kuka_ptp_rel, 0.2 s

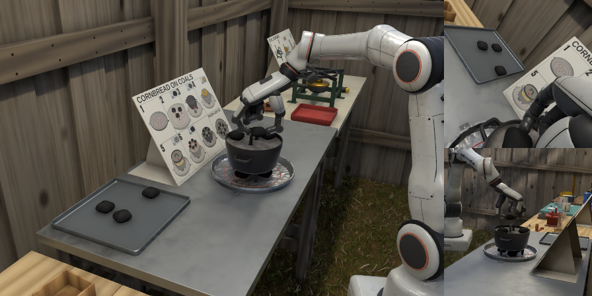R joints 64 13 89 15 82 -107, 428 -437 160, 2 -1 -100, 99 14 2, 24, tips 24 36 154, 24 97 156, 9 64 89, -15 60 80, -31 60 73. Torso joints 339. Base. Camera 428 708 638, 8 -91 -42, -99 -10 2

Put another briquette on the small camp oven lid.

PTP_REL {A1 0.24, A2 0.17, A3 1.46, A4 0.94, A5 -1.42, A6 -0.76}
GRIP(8.4)
